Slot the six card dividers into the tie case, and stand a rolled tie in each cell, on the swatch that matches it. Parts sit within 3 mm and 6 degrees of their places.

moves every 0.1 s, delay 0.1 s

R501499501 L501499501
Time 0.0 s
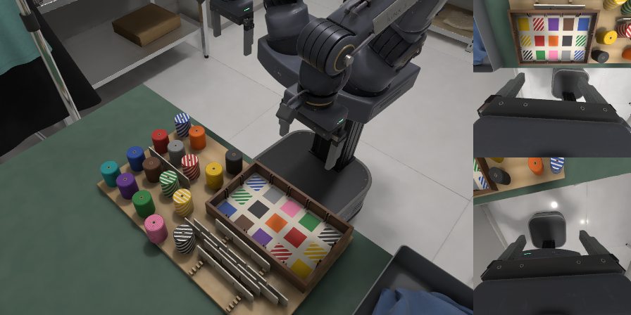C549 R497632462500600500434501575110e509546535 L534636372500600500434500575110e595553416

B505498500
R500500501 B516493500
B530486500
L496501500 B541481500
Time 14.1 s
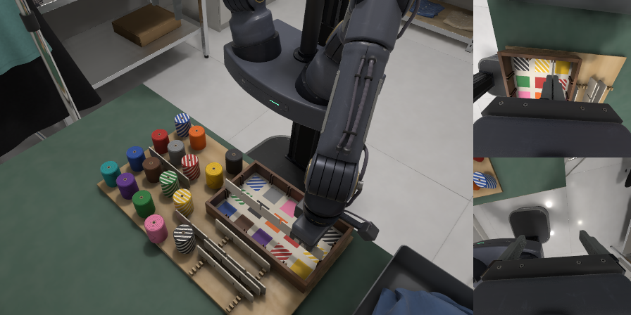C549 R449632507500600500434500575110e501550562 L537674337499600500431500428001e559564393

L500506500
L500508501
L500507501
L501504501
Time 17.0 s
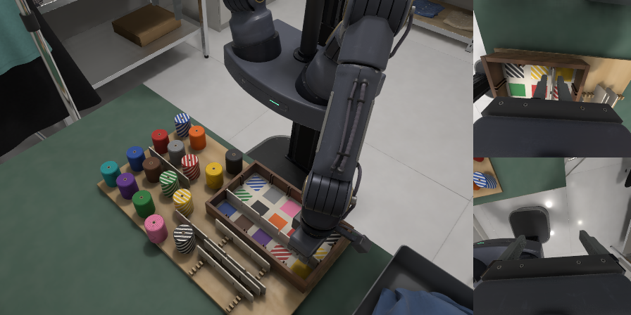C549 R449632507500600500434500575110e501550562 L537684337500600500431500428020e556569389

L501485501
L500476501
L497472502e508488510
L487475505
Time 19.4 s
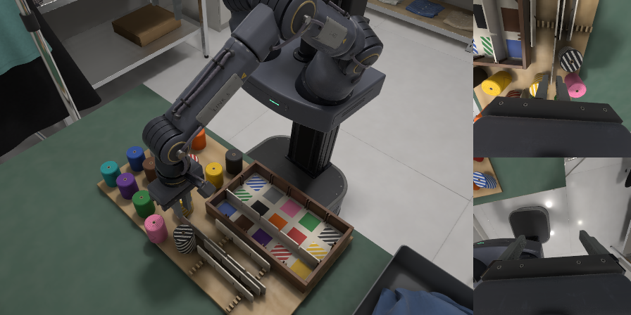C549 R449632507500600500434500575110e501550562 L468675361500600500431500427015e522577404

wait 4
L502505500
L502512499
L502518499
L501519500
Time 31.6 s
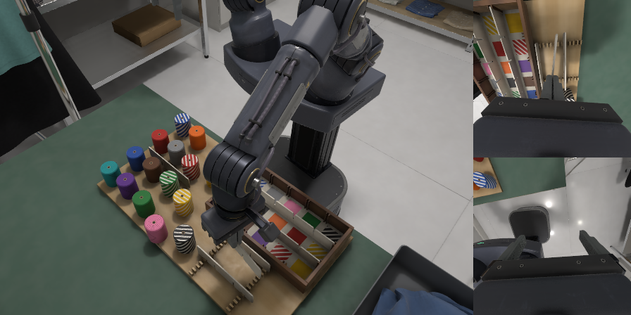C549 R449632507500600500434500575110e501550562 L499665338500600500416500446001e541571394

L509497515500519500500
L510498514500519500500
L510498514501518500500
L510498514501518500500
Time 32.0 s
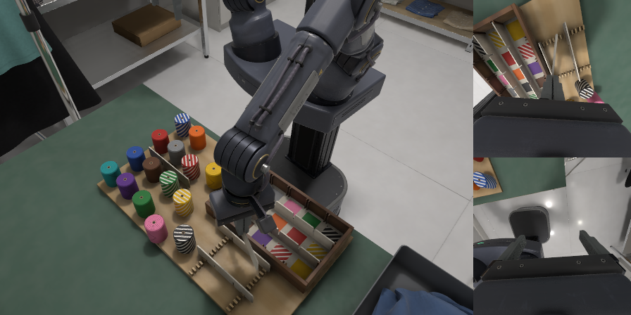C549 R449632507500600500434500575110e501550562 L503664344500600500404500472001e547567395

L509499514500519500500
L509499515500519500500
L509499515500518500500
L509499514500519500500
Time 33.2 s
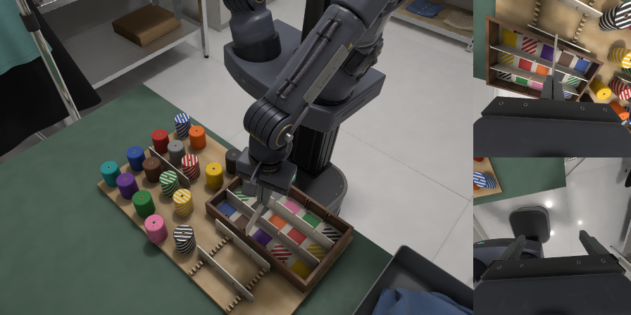C549 R449632507500600500434500575110e501550562 L514666362500600500415500553001e562558401

L509511513500517500500
L507515511500513500500
L504515506500508500500
L502512502
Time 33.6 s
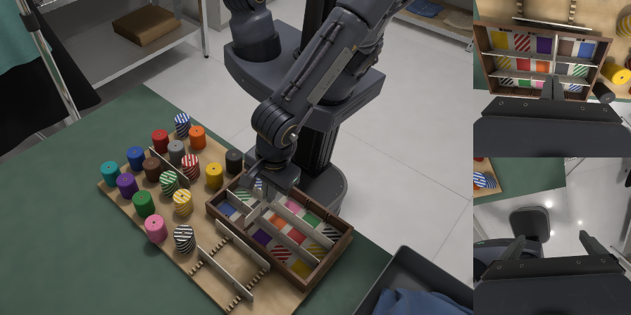C549 R449632507500600500434500575110e501550561 L517672366500600500427500569001e563559400

L501506501
hold
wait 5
L500500501
L499501501
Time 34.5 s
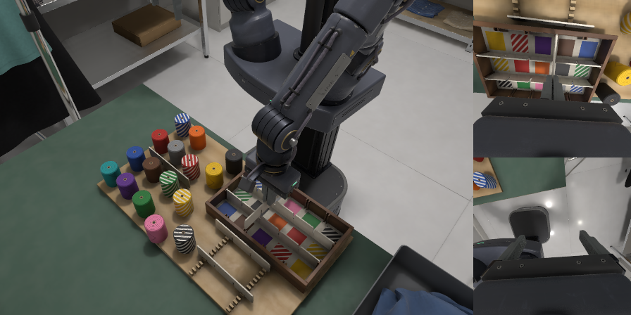C549 R449632507500600500434500575110e501550562 L517673366500600500428500569001e562559399

L500504500
L501507500
L501508501
L500507501
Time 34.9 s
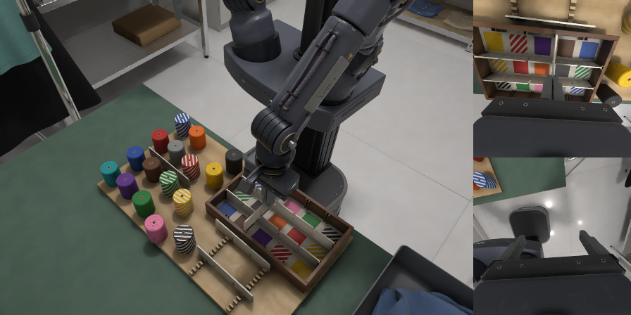C549 R449632507500600500434500575110e501550562 L517676366500600500428500569001e560561398

hold
hold
L501499500
hold
L501500501
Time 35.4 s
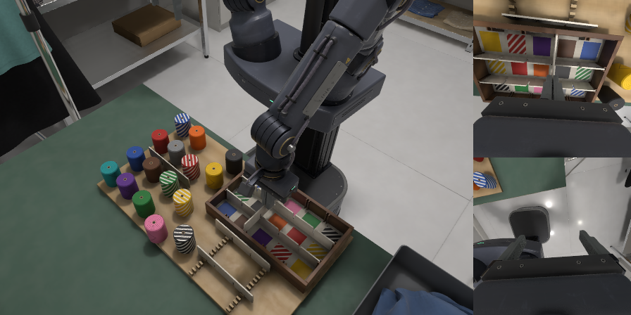C549 R449632507500600500434500575110e501550562 L517677366500600500428500569001e560561397

L500504501
L500509501
L501512500
L501512500
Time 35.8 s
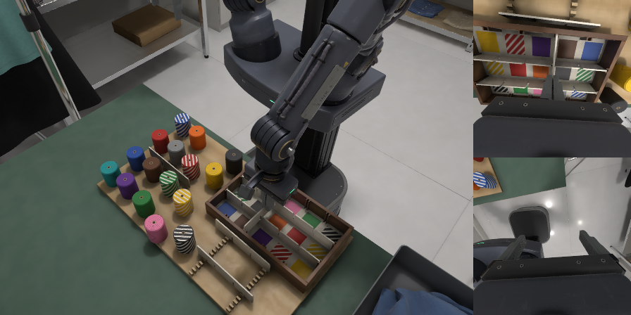C549 R449632507500600500434500575110e501550561 L517681366500600500428500569001e558563396

L501510501
L500506501
L501503501
hold
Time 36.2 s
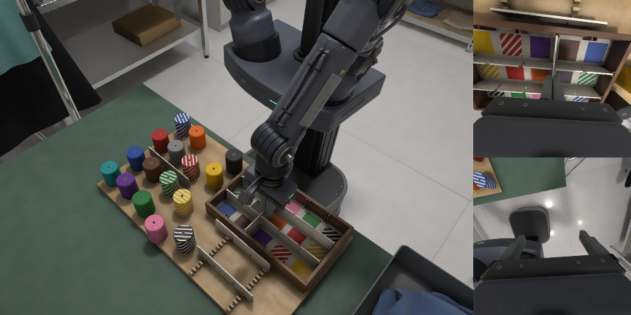C549 R449632507500600500434500575110e501550562 L517684366500600500428500569001e557564395

hold
L501500500500500500519
hold
hold
hold
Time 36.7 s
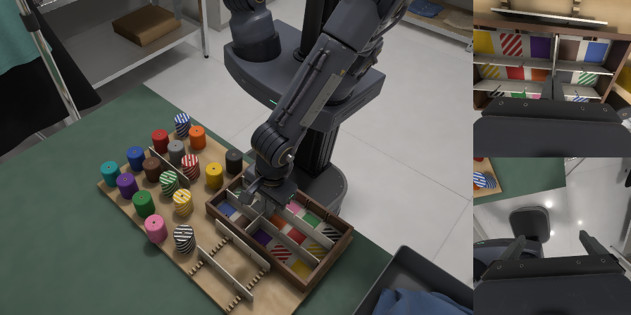C549 R449632507500600500434500575110e501550561 L517684366500600500428500569001e557564394

hold
hold
hold
hold
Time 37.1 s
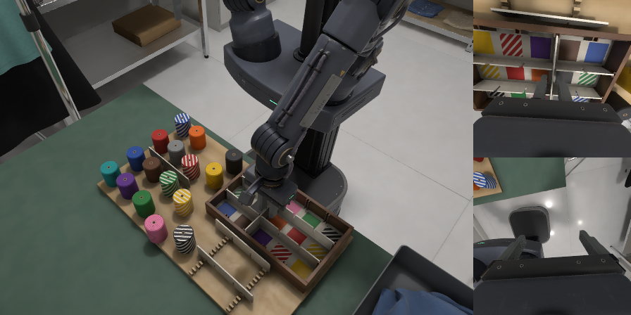C549 R449632507500600500434500575110e501550562 L517684366500600500428500569020e557564394

hold
L500500501
hold
hold
L500499501
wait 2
L501492500
L501484500
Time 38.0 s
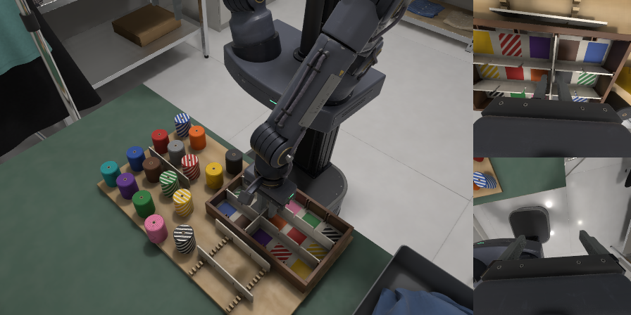C549 R449632507500600500434500575110e501550562 L517684366500600500428500569020e557564395

L500476500
L499472499500498500500
L496477494500492500500
L493485489500485500495
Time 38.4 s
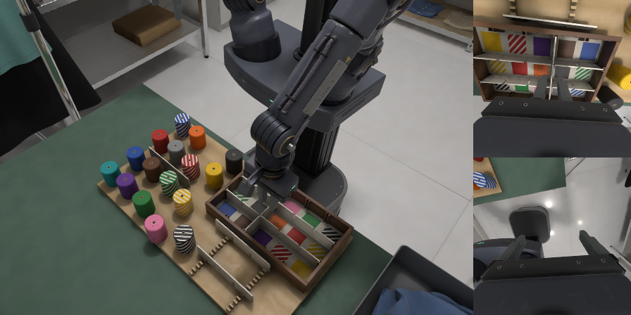C549 R449632507500600500434500575110e501550562 L516674365500600500426500567020e561560399

L491491485500482500500
L490494485500481500500
L490496485500481500500
L491498485499481500500
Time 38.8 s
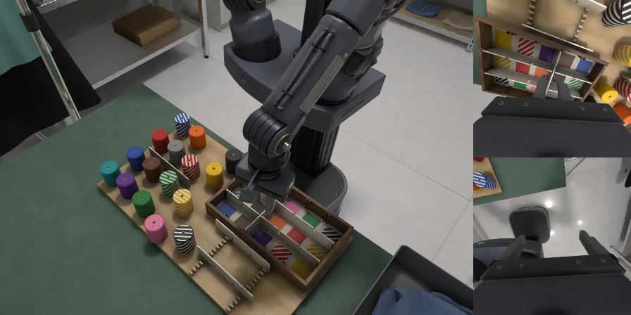C549 R449632507500600500434500575110e501550562 L512670359500600500411500545015e557561398

L491498485499481500500
L490498485500481500500
L490499485500481500500
L490500485500481500500
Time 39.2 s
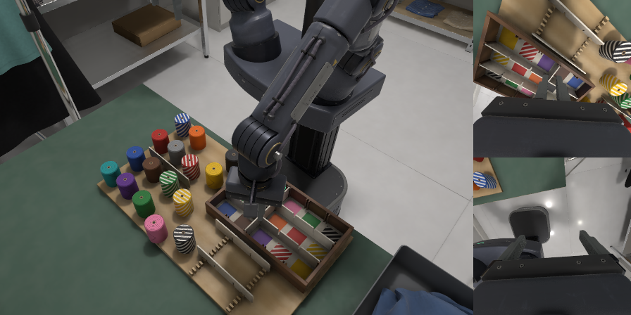C549 R449632507500600500434500575110e501550562 L508670352500600500402500517015e551564396

L491500485500481500500
L491499485500481501500
L490499485499481501500
L490500485499481500500
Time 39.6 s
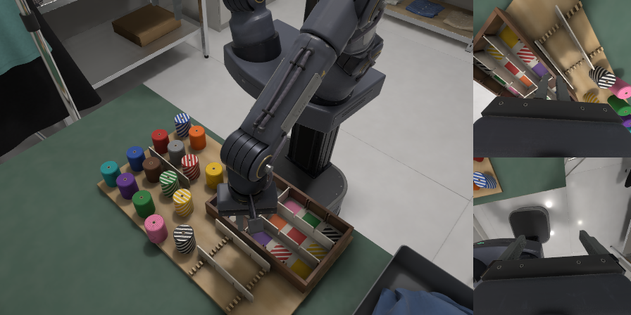C549 R449632507500600500434500575110e501550562 L503670346500600500401500488015e546568394

L490500485500482500500
L491500484500482500500
L491501484500481500500
L490503485500481500500
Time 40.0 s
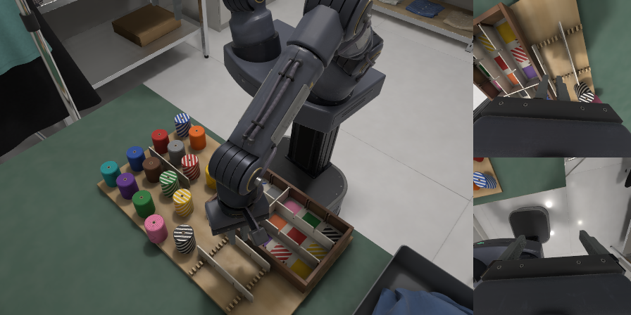C549 R449632507500600500434500575110e501550562 L498670339500600500408500461015e540574392

L490504485500481500500
L490506485499481500500
L492510486499483500500
L493514489500485501500
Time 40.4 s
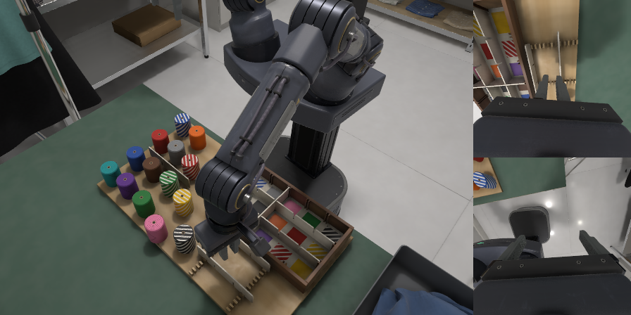C549 R449632507500600500434500575110e501550562 L494673332501600500423500437015e534582389

L496514493500490501500
L498510497
L500505499499499500500
hold
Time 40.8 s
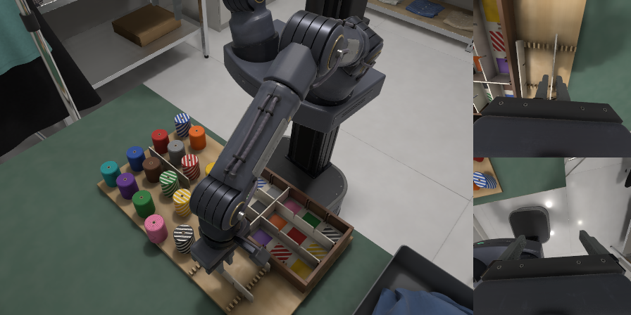C549 R449632507500600500434500575110e501550562 L492678329500600500431500428015e532586388

hold
hold
hold
L501503501
L501507501500501500500
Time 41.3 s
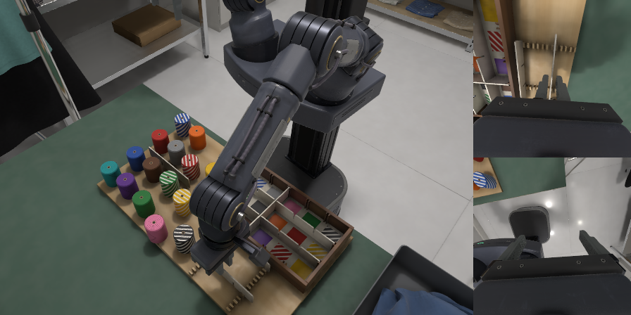C549 R449632507500600500434500575110e501550562 L492679329500600500431500428015e532586388

L501512500
L500514500
L500511501
L501507501
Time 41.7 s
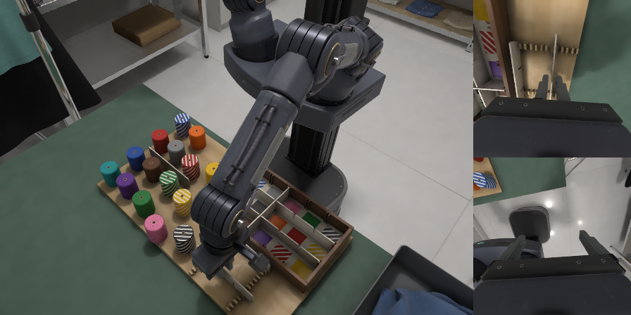C549 R449632507500600500434500575110e501550562 L492684329500600500430500428015e531589386

hold
hold
L500499500500500500485
hold
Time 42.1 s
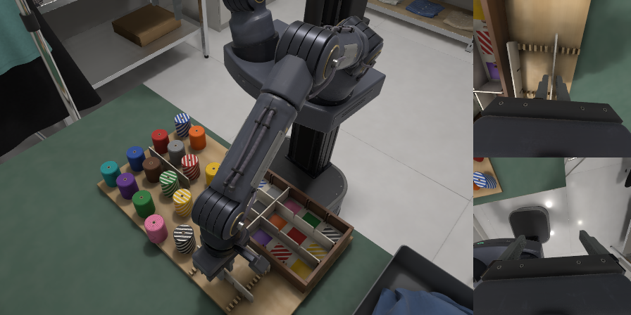C549 R449632507500600500434500575110e501550562 L492685329500600500430500428015e531589386

hold
L501499501
hold
hold
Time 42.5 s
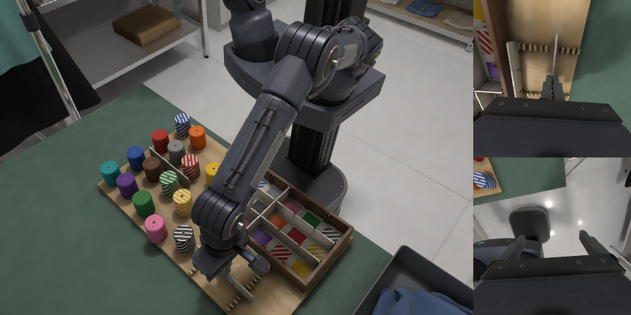C549 R449632507500600500434500575110e501550562 L492685329500600500431500428001e531589386

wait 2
L501492500
L501484500
L501472501
L501463502
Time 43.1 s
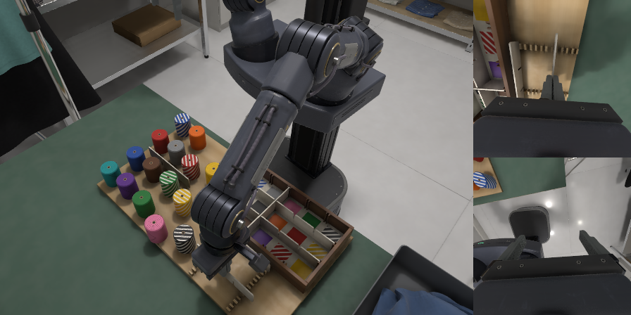C549 R449632507500600500434500575110e501550562 L492681329500600500431500428001e532586387

L502464503500503500500
L505471504500506500500
L510480508500512500500
L514487511500516500500
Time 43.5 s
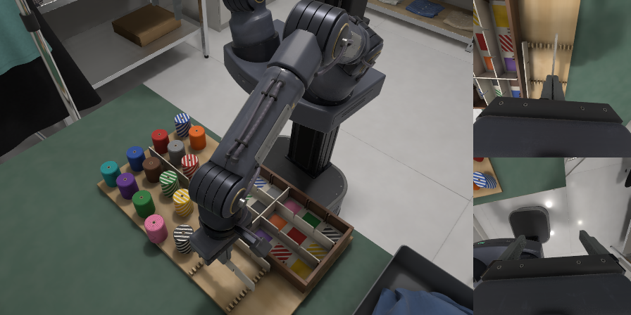C549 R449632507500600500434500575110e501550562 L493667330500600500426500433001e536578391

L516493512500519500500
L515496512501519500500
L515497512501519500500
L515498512500518500500
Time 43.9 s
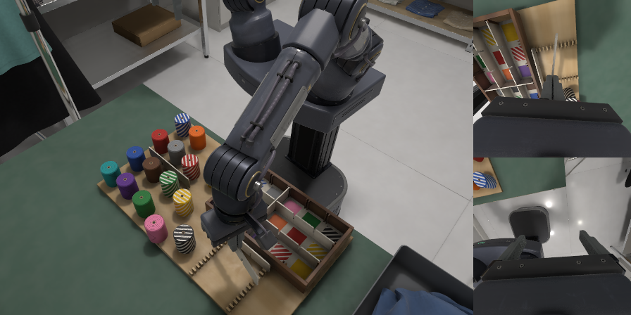C549 R449632507500600500434500575110e501550562 L499665335500600500412500453001e541573392

L516498513500519500500
L515499513500518500500
L515499512500518500500e517490502
L515499512500519500500
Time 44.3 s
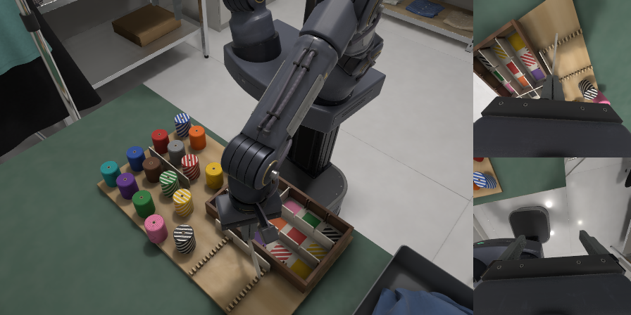C549 R449632507500600500434500575110e501550562 L505664339500600500402500479001e547568394

L516499511500519500500
L516499512500519500500
L515499512500518500500
L515500513500518500500
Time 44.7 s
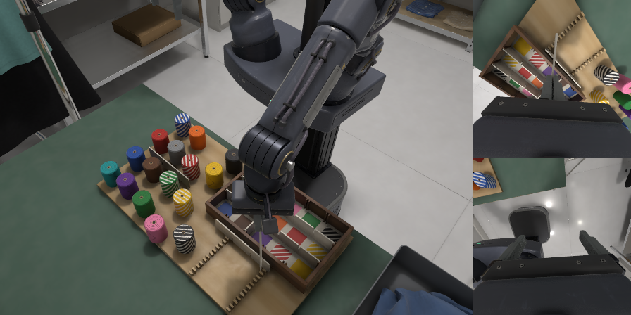C549 R449632507500600500434500575110e501550561 L512664344500600500400500508001e554564395

L515500513500518500500
L515500512500519500500
L515501512500519500500
L515502512500518500500
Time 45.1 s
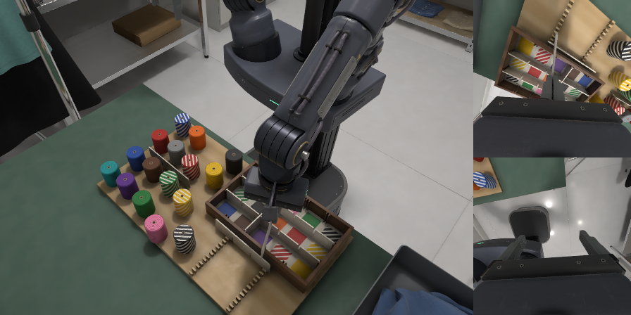C549 R449632507500600500434500575110e501550561 L519665350500600500408500538001e562560398

L516504513500518500500
L515506512500518499500
L513511511500516499500
L510515509500513500500
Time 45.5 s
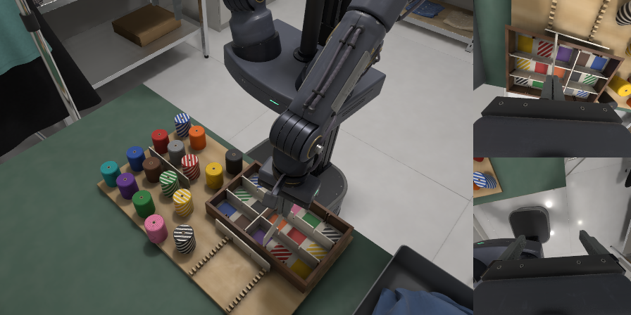C549 R449632507500600500434500575110e501550561 L525667355500600500421500562001e566558399

L507516506501508500500
L503511502
L501506500
hold
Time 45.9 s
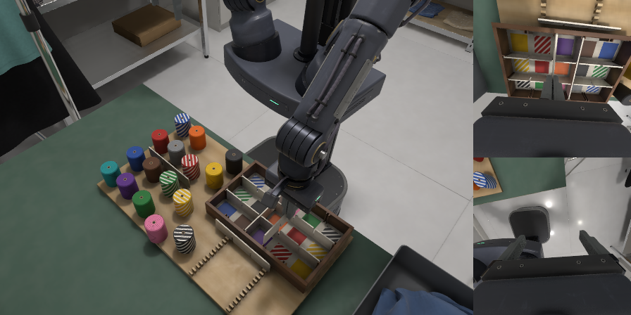C549 R449632507500600500434500575110e501550561 L527673356500600501428500569001e566560397

hold
hold
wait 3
L500502501499500501500
L500504501
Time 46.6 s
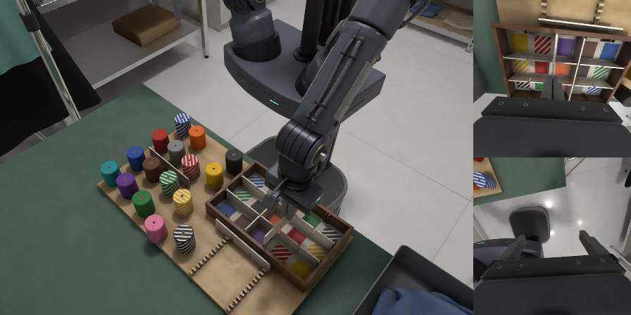C549 R449632507500600500434500575110e501550561 L527674356500600500428500569001e566560397

L501506501
L501506501
L501506501
L501505501
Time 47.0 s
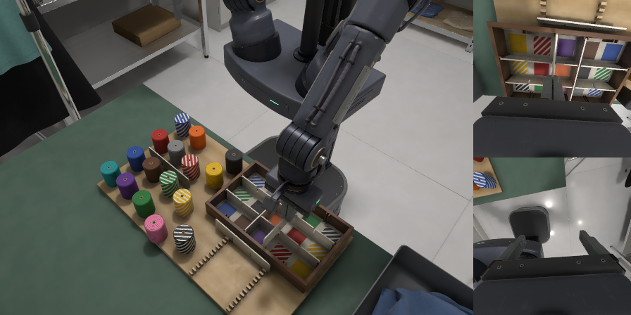C549 R449632507500600500434500575110e501550561 L527677356500600500428500569001e565561396

hold
hold
hold
L500504501
L500509501
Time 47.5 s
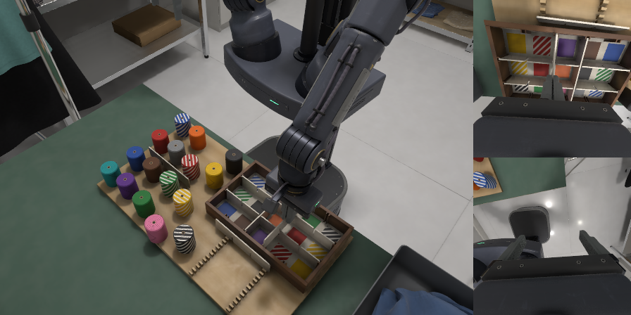C549 R449632507500600500434500575110e501550561 L527678357500600500428500569001e565562395

L500512501
L501512501
L501510501
L500507500
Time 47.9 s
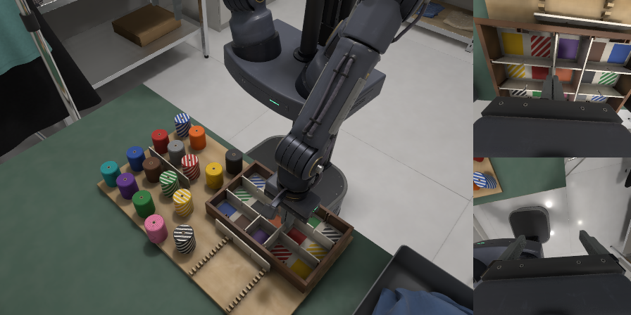C549 R449632507500600500434500575110e501550561 L527683357500600500428500569001e563564393

hold
hold
L501500501499500500519
hold
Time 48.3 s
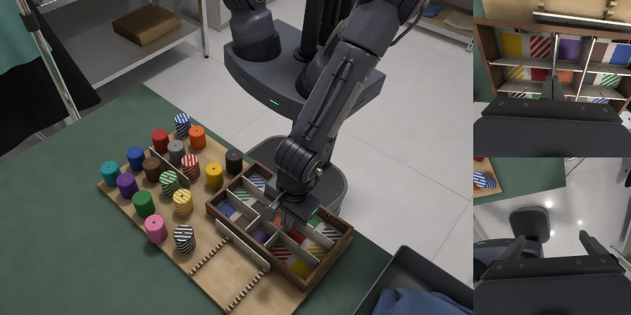C549 R449632507500600500434500575110e501550561 L527684356500600500428500569001e562565392

hold
hold
hold
hold
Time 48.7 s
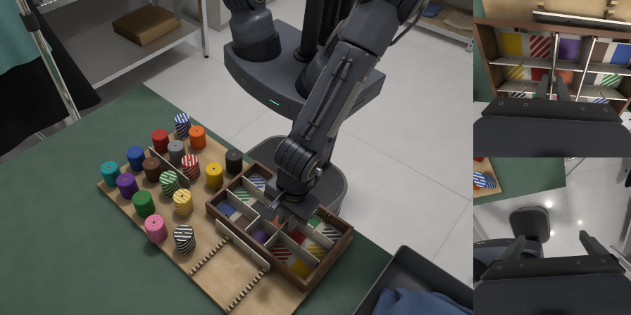C549 R449632507500600500434500575110e501550561 L528684357500600499428500569020e562565392

hold
hold
L500493500
L500485500
L500477501
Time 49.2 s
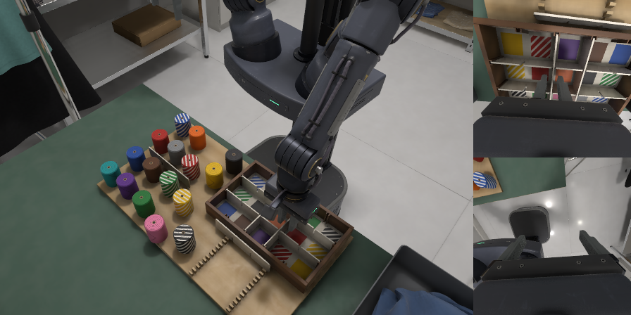C549 R449632507500600500434500575110e501550561 L527681356500600499428500569020e563563394

L499473502500499500500
L491475507500495500500
L482482513500490500492
L474489518501486500500
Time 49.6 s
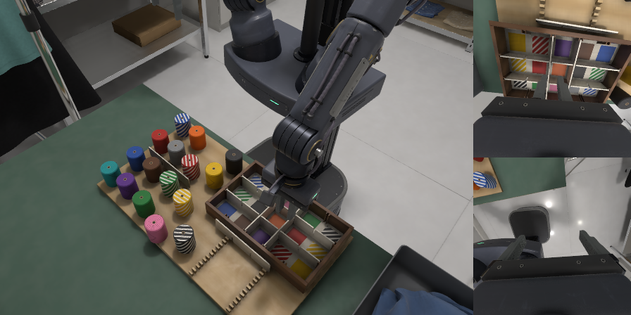C549 R449632507500600500434500575110e501550561 L523671359500600499423500563020e564558399

L470494521501483500500
L467497522500482500500
L467498522500482500500
L467499522500482500500
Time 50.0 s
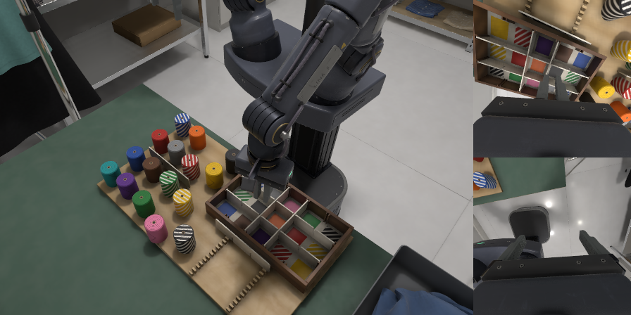C549 R449632507500600500434500575110e501550561 L509670369500600500409500541012e556558403

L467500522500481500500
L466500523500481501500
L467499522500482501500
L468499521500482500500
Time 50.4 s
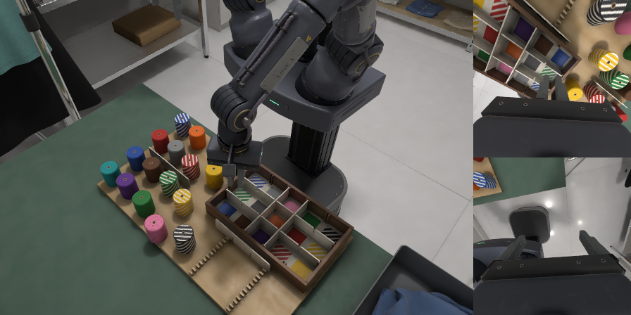C549 R449632507500600500434500575110e501550561 L495670378500600500401500514012e546558407

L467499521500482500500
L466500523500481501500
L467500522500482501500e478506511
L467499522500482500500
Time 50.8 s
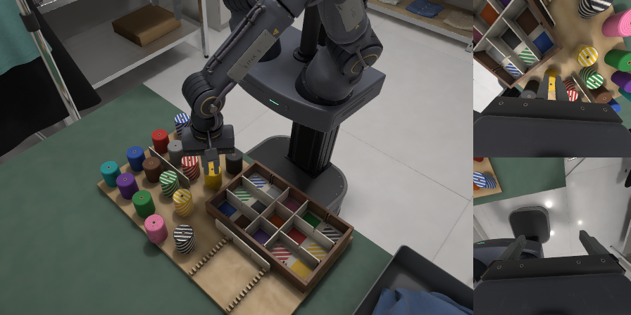C549 R449632508500600500434500575110e501550562 L480670388500600500401500487012e535560413

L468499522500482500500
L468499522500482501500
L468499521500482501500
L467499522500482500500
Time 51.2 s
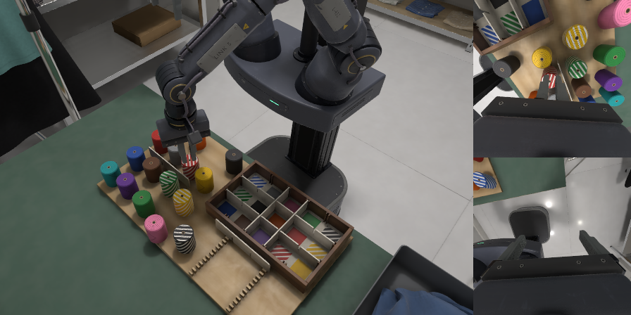C549 R449632508500600500434500575110e501550562 L468670396500600500407500464012e527563418

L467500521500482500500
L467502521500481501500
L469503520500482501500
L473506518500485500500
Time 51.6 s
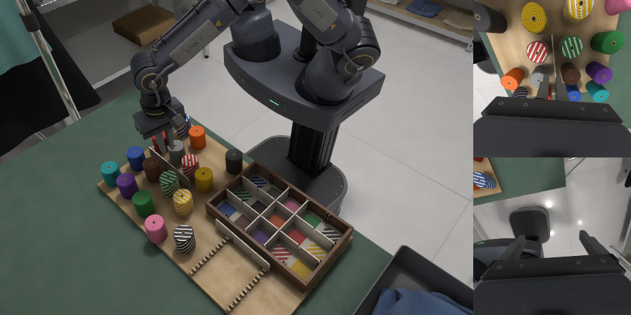C549 R449632508500600500434500575110e501550562 L452671407500600500423500437012e514569428

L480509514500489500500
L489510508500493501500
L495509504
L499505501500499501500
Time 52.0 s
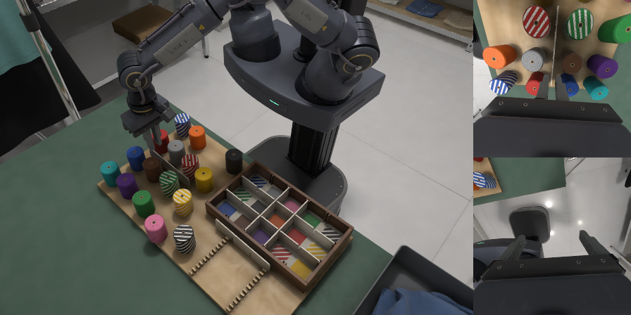C549 R449632508500600500434500575110e501550562 L445675411500600500430500428012e509574431

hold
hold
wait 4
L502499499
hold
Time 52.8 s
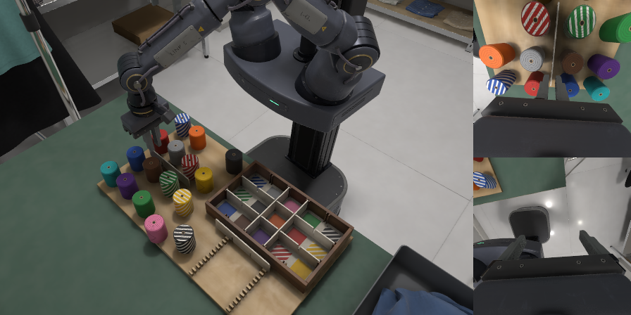C549 R449632508500600500434500575110e501550562 L445675411500600500431500428012e509574431

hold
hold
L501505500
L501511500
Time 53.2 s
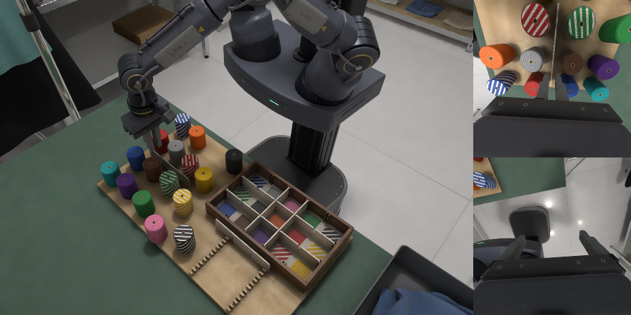C549 R449632508500600500434500575110e501550562 L445676411500600500431500428012e509575431

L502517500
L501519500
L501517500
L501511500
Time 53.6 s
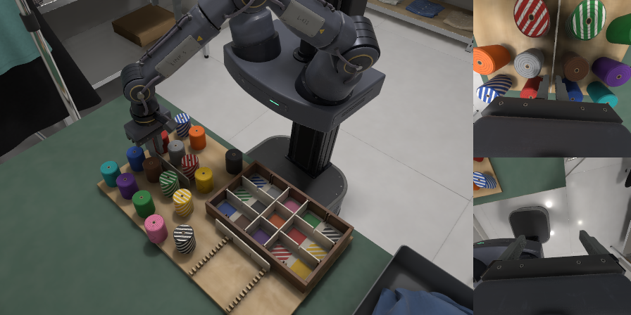C549 R449632508500600500434500575110e501550562 L445684411500600500431500428012e506579430

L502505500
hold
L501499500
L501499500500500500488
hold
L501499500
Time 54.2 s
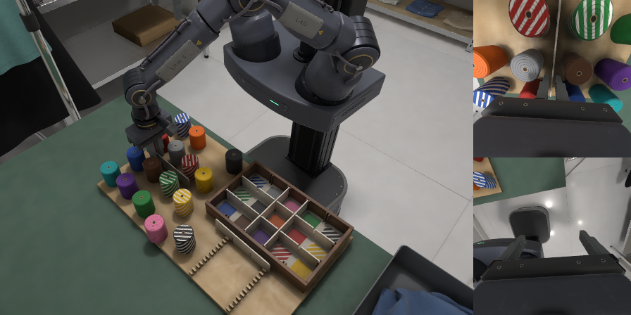C549 R449632508500600500434500575110e501550562 L446685411500600500431500428012e506579430

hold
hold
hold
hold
